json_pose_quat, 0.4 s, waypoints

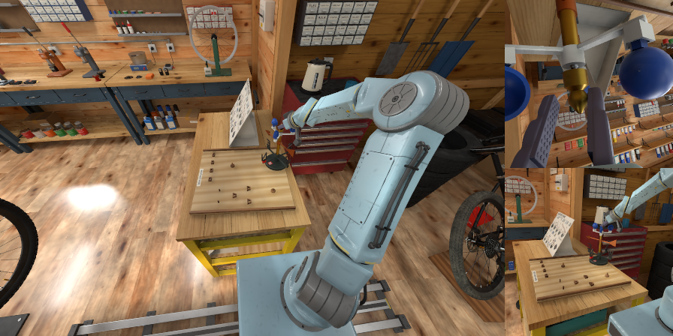R 662 -33 263, 62 35 -70, -49 87 -1, 29. Base. Camera 18 176 709, 67 -8 -74, -11 -99 0
{"arm": {"position": [0.662, -0.033, 0.263], "rotation": [0.376, -0.238, 0.890, 0.095], "gripper": 0.029}, "base": [0.000, 0.000, 0.000]}

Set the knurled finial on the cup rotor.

{"arm": {"position": [0.661, -0.029, 0.263], "rotation": [0.357, -0.240, 0.898, 0.090]}}
